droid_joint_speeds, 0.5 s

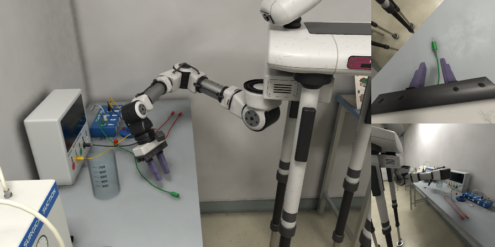R joints 32 101 -87 115 127 -81 -80, 543 234 64, -41 16 -90, 33 94 1, 34. Torso joints 571. Base. Camera 254 1060 688, 21 -87 -45, -97 -23 -2

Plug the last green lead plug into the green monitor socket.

[-0.07, -0.03, -0.02, -0.02, 0.08, 0.03, 0.08, 0.69, -0.002, 0.000, 0.000, 0.000]
